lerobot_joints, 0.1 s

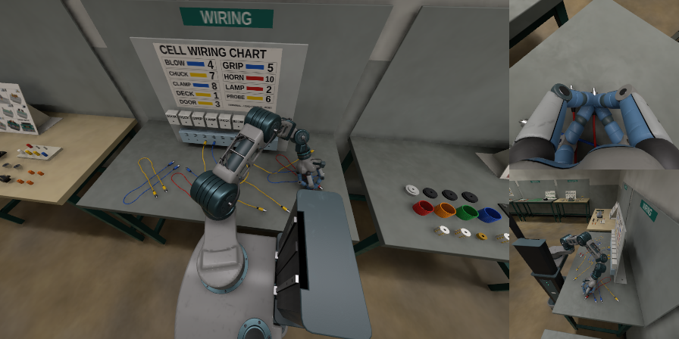R joints 76 44 57 78 53 44 -155, -282 -397 26, -40 45 -80, 90 5 -43, 6, tips 0 -10 152, 7 0 150, 0 15 155, -14 0 154. Torso joints 591. Base. Head -83 52. Camera -51 88 736, 7 -62 -78, -99 -12 0
{"j1.pos": 76.3, "j2.pos": 44.1, "j3.pos": 57.4, "j4.pos": 78.3, "j5.pos": 52.6, "j6.pos": 43.7, "j7.pos": -155.0, "grip.pos": 4, "thumb_x.pos": 0.0, "thumb_y.pos": -10.4, "thumb_z.pos": 152.2, "index_x.pos": 7.1, "index_y.pos": 0.0, "index_z.pos": 150.1, "middle_x.pos": 0.0, "middle_y.pos": 14.6, "middle_z.pos": 154.5, "ring_x.pos": -13.5, "ring_y.pos": 0.0, "ring_z.pos": 153.9, "t1.pos": 590.9, "forward.pos": 0.0, "left.pos": 0.0, "turn_left.pos": 0.0, "pan.pos": -83.1, "tilt.pos": 51.7}

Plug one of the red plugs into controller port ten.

{"j1.pos": 76.3, "j2.pos": 44.1, "j3.pos": 57.6, "j4.pos": 78.2, "j5.pos": 52.6, "j6.pos": 43.7, "j7.pos": -154.9, "grip.pos": 0, "thumb_x.pos": 0.0, "thumb_y.pos": 1.2, "thumb_z.pos": 145.1, "index_x.pos": -9.5, "index_y.pos": 0.0, "index_z.pos": 138.4, "middle_x.pos": 0.0, "middle_y.pos": -11.9, "middle_z.pos": 136.6, "ring_x.pos": 12.1, "ring_y.pos": 0.0, "ring_z.pos": 135.8, "t1.pos": 590.7, "forward.pos": -0.1, "left.pos": 0.0, "turn_left.pos": 0.0, "pan.pos": -83.1, "tilt.pos": 51.7}
